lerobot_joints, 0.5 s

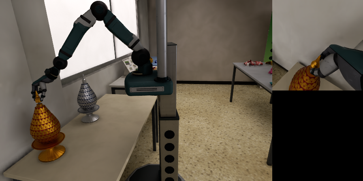R joints -17 33 109 -6 33, 633 213 370, 8 37 -93, 99 -14 3, 16, tips 16 25 124, 15 66 126, 6 45 62. Torso joints 783. Base. Camera -9 1052 677, 10 -94 -31, -99 -8 -6
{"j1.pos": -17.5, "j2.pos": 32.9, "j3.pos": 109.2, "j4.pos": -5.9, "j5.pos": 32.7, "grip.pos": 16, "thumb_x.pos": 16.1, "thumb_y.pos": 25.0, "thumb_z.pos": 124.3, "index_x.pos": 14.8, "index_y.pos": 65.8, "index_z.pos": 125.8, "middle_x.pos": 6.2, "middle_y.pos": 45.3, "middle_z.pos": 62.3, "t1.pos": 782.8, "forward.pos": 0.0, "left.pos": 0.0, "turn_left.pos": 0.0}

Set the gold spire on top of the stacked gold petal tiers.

{"j1.pos": -17.5, "j2.pos": 33.6, "j3.pos": 109.1, "j4.pos": -6.5, "j5.pos": 32.8, "grip.pos": 0, "thumb_x.pos": 17.1, "thumb_y.pos": 40.0, "thumb_z.pos": 120.4, "index_x.pos": 17.0, "index_y.pos": 49.8, "index_z.pos": 120.8, "middle_x.pos": 6.1, "middle_y.pos": 45.4, "middle_z.pos": 62.3, "t1.pos": 782.8, "forward.pos": 0.0, "left.pos": 0.0, "turn_left.pos": 0.0}
